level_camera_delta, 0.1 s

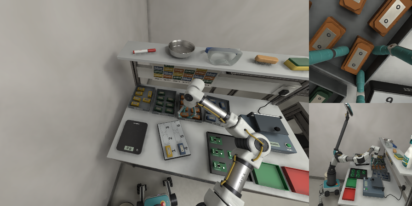R 229 717 380, -1 100 -9, -10 -9 -99, 46, tips 0 -30 199, 25 14 199, -26 15 199. Base. Camera 737, 0 82 57, 100 0 0

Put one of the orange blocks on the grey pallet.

R500500500500500500496t500499500i500499500m505498500 B500500500
